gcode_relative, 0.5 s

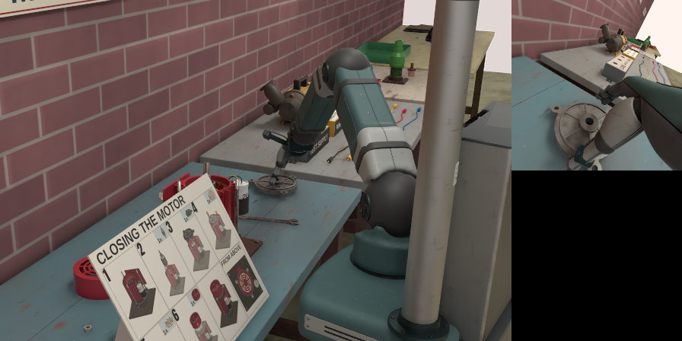R 610 -507 63, 41 3 -91, 34 -93 12, 96, tips 15 -12 123, 24 106 124, 6 106 126. Base. Camera -331 1032 720, 52 -79 -34, -83 -56 2

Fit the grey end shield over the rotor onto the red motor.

G91 G1 X0.0 Y0.0 Z0.0 A0.0 B0.0 C0.0 S71.7
M100 (index) -5.9 -0.2 -0.3
M100 (middle) -0.9 -62.9 -47.3
